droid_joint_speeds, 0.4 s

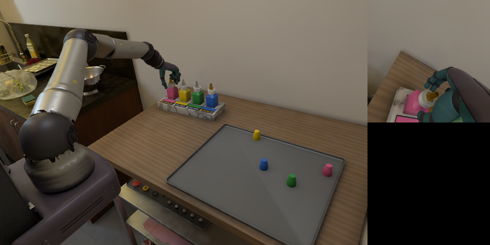R joints -39 71 -34 46 9 36 40, 760 281 115, 3 0 -100, 98 -18 3, 47, tips 14 16 124, 24 78 126, 6 78 125, -10 40 64, -22 40 58. Torso joints 772. Base. Camera -97 -552 627, 63 57 -53, 62 -78 -11

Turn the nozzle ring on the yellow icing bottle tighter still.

[0.02, -0.04, 0.05, 0.04, 0.00, -0.04, -0.09, 0.50, 0.001, -0.008, 0.000, 0.000, 0.007, 0.000, 0.000, 0.006, 0.000, 0.000, 0.000, 0.004, 0.001, -0.002, 0.004, 0.000, 0.000, 0.000, 0.000]
